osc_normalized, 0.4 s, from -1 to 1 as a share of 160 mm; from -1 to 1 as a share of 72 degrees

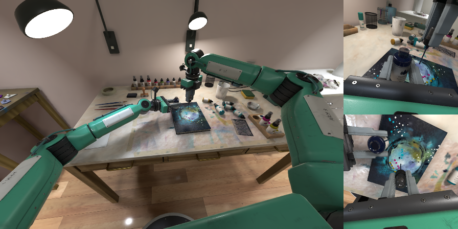R 653 -222 141, 0 0 -100, 48 -88 0, 22. L 698 -163 91, 26 -95 -18, -96 -27 0, 32. Base. Camera 139 -17 497, 74 -15 -66, -20 -98 0

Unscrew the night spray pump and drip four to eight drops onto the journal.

[-0.016, -0.011, -0.002, 0.000, 0.000, 0.000, 1.00, 0.000, 0.000, 0.000, 0.000, 0.000, 0.000, 1.00, 0.000, 0.000, 0.000]
